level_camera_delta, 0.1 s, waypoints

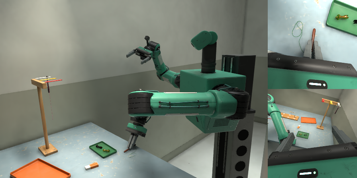R 5 87 1266, -64 33 -69, -76 -34 55, 110. L -37 546 975, -38 80 -46, -77 0 64, 6. Base. Camera 562, -1 22 98, 100 3 0

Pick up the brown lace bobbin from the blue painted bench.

R498515490500500500500 L500458501501500500494 B501501499
